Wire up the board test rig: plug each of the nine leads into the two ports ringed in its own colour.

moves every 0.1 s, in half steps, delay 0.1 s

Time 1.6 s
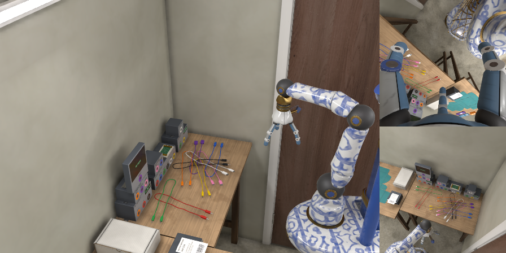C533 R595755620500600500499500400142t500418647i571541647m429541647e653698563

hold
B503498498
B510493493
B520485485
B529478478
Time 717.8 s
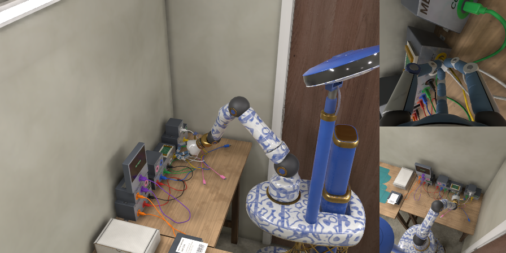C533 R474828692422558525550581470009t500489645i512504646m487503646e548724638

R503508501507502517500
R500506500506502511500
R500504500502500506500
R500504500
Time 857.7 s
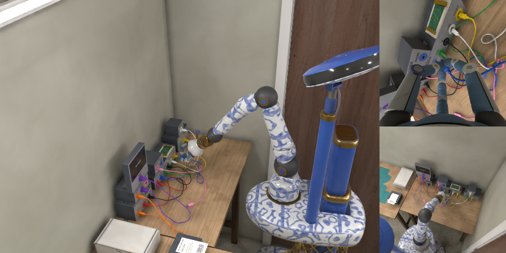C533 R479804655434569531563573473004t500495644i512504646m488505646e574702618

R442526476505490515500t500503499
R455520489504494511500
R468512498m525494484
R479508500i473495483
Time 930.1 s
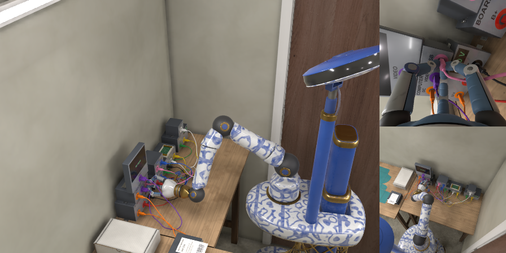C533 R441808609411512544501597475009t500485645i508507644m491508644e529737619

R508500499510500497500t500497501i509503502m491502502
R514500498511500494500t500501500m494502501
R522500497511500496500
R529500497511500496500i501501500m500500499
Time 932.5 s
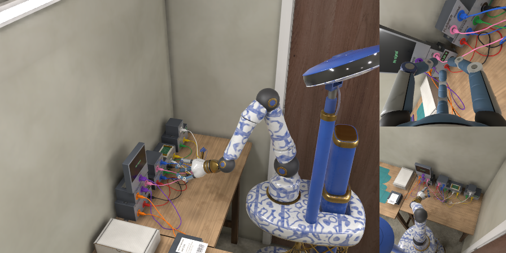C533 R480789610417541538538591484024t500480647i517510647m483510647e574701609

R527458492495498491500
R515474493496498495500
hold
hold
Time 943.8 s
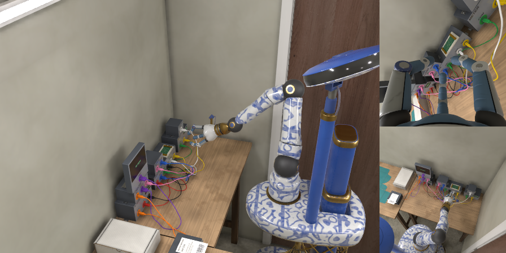C533 R494787671417547530544588485040t500472646i524514647m476514647e608707641

done
